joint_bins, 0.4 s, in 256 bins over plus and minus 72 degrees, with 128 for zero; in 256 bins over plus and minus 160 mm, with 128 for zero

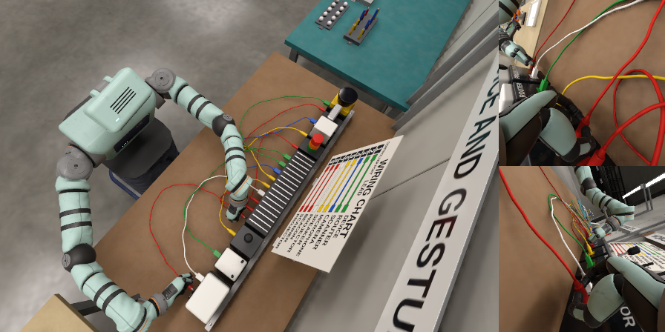R joints 84 63 -31 56 147 -96 -58, 711 -295 42, 35 26 -90, -1 96 27, 2, tips 15 28 90, 16 48 91, 5 38 52. L joints 107 26 -43 56 104 -103 -21, 709 1 41, 34 27 -90, 2 96 29, 2, tips 15 -28 90, 16 -48 92, 5 -38 53. Torso joints 70. Base. Camera 804 -171 1025, -17 33 -93, 81 58 6

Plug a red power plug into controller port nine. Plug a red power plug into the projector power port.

128 128 128 127 128 128 128 0 128 127 129 128 130 129 128 128 128 128 128 128 127 128 128 127 0 128 132 130 127 125 130 128 128 128 128 128 128 128
